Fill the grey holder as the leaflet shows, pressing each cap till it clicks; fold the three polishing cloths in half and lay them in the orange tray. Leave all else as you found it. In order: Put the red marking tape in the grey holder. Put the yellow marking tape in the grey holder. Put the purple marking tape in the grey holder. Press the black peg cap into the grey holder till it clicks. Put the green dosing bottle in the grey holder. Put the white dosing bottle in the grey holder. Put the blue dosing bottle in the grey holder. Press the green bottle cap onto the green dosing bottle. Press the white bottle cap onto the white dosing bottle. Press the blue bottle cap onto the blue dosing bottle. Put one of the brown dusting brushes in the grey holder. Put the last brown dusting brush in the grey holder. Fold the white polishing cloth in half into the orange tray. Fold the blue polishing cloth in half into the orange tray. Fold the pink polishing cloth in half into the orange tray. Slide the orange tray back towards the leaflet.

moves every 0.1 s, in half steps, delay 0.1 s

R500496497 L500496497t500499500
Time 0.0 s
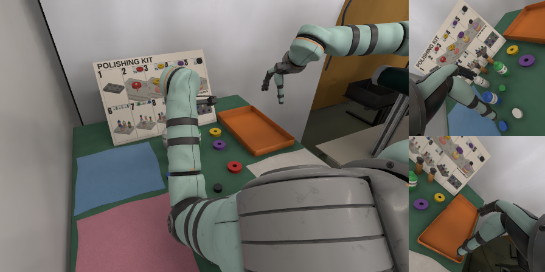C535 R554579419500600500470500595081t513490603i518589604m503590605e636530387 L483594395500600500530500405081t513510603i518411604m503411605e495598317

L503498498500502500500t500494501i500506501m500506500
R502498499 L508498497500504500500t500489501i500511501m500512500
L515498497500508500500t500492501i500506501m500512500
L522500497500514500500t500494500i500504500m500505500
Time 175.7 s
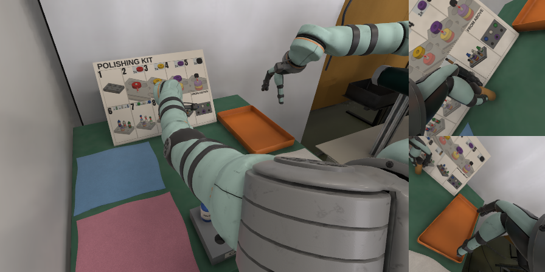C535 R554579419500600500470500595081t513490603i518589604m503590605e636530387 L473617433500600500516500401019t513480605i517448606m503447606e493571339

Lt501487497i500507497m500503498
hold
Lt501487497i500507498m500505499
hold
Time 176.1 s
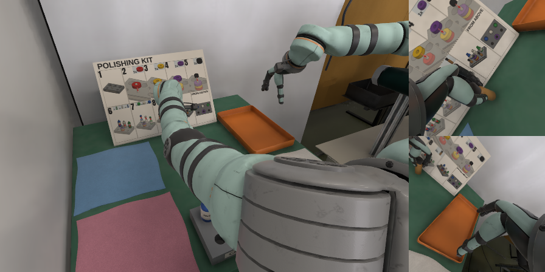C535 R554579419500600500470500595081t513490603i518589604m503590605e636530387 L473617433500600500516500401017t513478604i518448605m503447605e493571338

hold
Li499508497
hold
L503488493
L504478492
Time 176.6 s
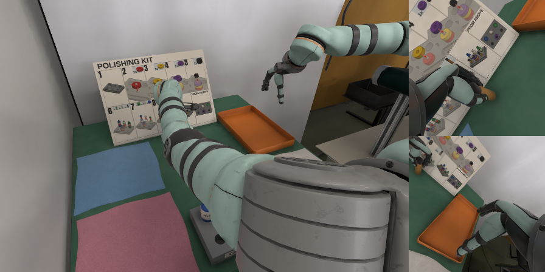C535 R554579419500600500470500595081t513490603i518589604m503590605e636530387 L473617433500600500516500401017t513478605i517449605m503448606e493571338

L506464488
L506454481
L509456471500506500500m501505498
L512460462500516500500t501486496i500509497m501506497
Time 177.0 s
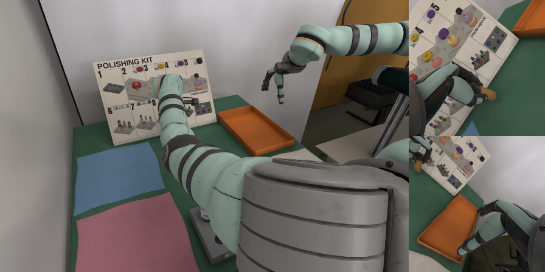C535 R554579419500600500470500595081t513490603i518589604m503590605e636530387 L474609430500600501514501401017t513478605i517449605m503448606e491576335

L513466449500526500500t501484495i500510497
L516468440499534498500t501483495
L517470434497536500500
L517470434497536500500
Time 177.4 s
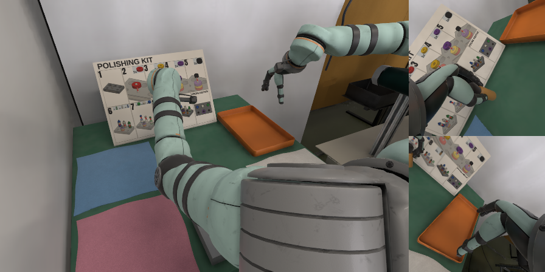C535 R554579419500600500470500595081t513490603i518589604m503590605e636530387 L478602418499600501491501400016t513477604i518449605m504447605e487584327

L519470433499536498500
L519470433499536498500
L519470433497536500500
L519470430497538500500
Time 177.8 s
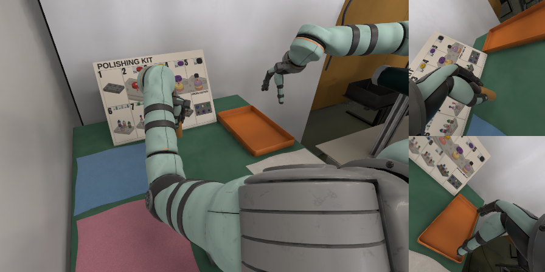C535 R554579419500600500470500595081t513490603i518589604m503590605e636530387 L482596403499600501465500406016t513477604i518449605m504447605e483588320

L520472427499538498500
L523476425498536497500e477506470
L524478427496536498500e477504470
L525482428497536500500
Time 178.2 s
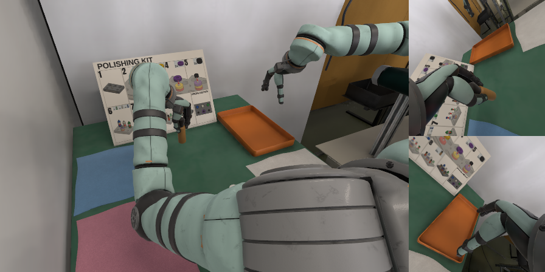C535 R554579419500600500470500595081t513490603i518589604m503590605e636530387 L486591387499600501441500419016t513477604i518449605m504447605e478590312

L527484430497536500500t503484495m500507497
L525488428496536498500
L527490427498536497500e474496462
L529492426498536497500e478498462
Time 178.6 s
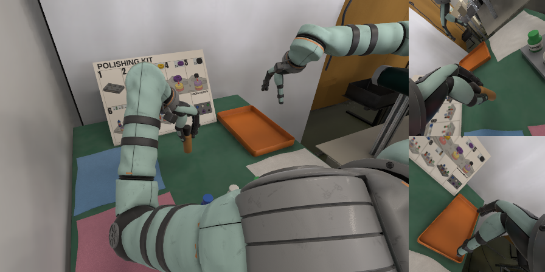C535 R554579419500600500470500595081t513490603i518589604m503590605e636530387 L492589371499600501422500438016t514477604i518449605m503448605e471590303

L531494422499538498500e474496460
L531494422497538500500e476494458
L531494422496536498500e478492462
L531494422498536497500e480492461
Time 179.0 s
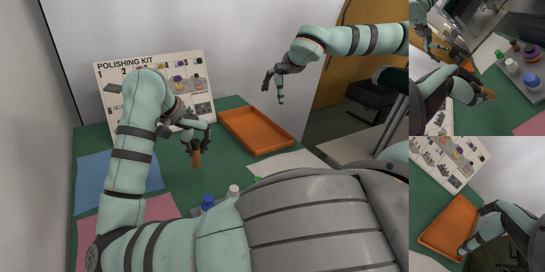C535 R554578419500600500470500595081t513490603i518589604m503590605e636530387 L497588357499600501409499459016t514477604i518449606m503448605e466589293

L529494423499536498500e481492462
L529494426497534500500t500484495i499511496e476482463
L529494430496532498500e475476464
L527494434498530497500
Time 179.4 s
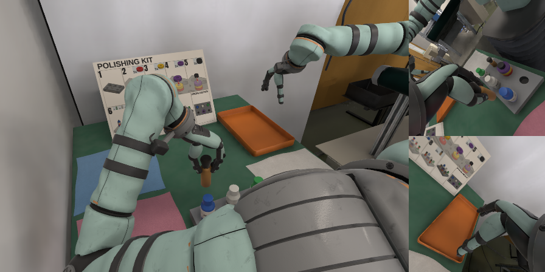C535 R554579419500600500470500595081t513490603i518589604m503590605e636530387 L504587338499600501401499486016t514477604i518449605m503448605e461586284

L523496439499528498500
L522498448497528500500
L519502457497524500500e487482482
L516510467499518498500e493492480
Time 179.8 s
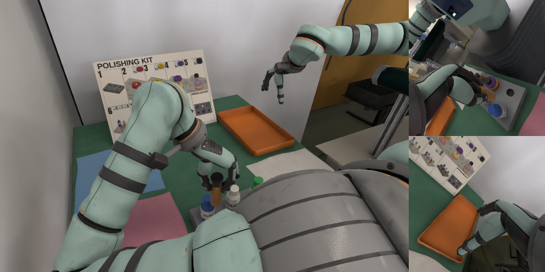C535 R554579419500600500470500595081t513490603i518589604m503590605e636530387 L509588327499600501400499506016t513477604i518449605m503448605e458583278

L512526475499510498500t500486496i499509497m501506498e508514477
L509538481t500489497i499508497m501505498e519532475
L506542488e523534477
L504540495e523530481
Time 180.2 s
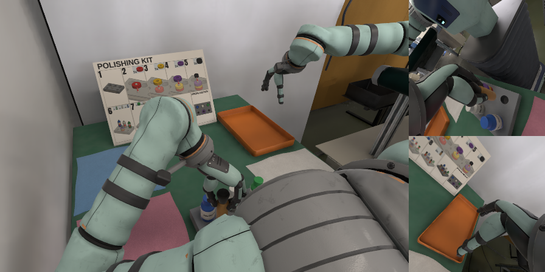C535 R554579419500600500470500595081t513490603i518589604m503590605e636530387 L510596323500600500401500511017t513478604i518449605m504447605e461588272

L500534497t501486496e524526486
L500532497t501485496i499509497m500506498
L503526498t501483495i499510497
L503522498t501488497i499507498m500505498
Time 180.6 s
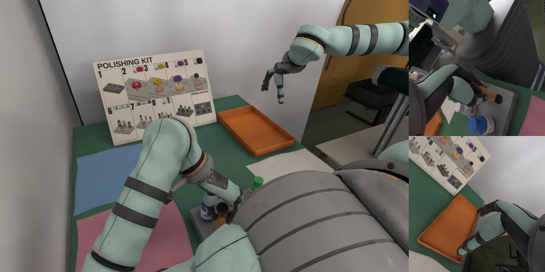C535 R554579419500600500470500595081t513490603i518589604m503590605e636530387 L510604323500600500401500511017t513477604i518449605m504448605e466594268

L502518499
L502512499
L502506499
L502504499
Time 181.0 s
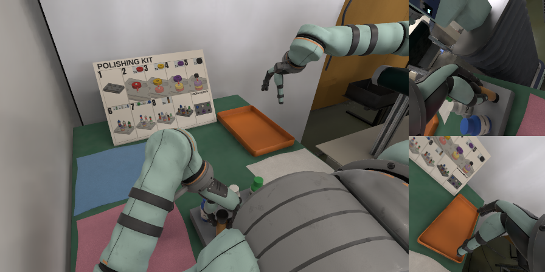C535 R554579419500600500470500595081t513490603i518589604m503590605e636530387 L510607323500600500401500511017t513478604i517449605m504448605e468596267

hold
hold
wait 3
L503498500
hold
